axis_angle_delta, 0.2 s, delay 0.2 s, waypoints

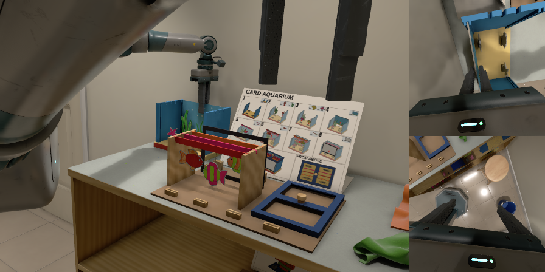R 419 -384 384, 0 -1 -100, 0 -100 1, 128. L 659 579 155, 0 0 -100, -84 -55 0, 14. Base. Camera 174 -728 423, 34 90 -26, 94 -34 5

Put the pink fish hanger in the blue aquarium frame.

right position: 0.0 -0.1 0.0; rotation: 0.98 -0.10 -0.16 0.4
left position: -0.6 -2.3 7.5; rotation: 0.21 -0.09 0.97 0.4
base: 0.0 0.0 0.0
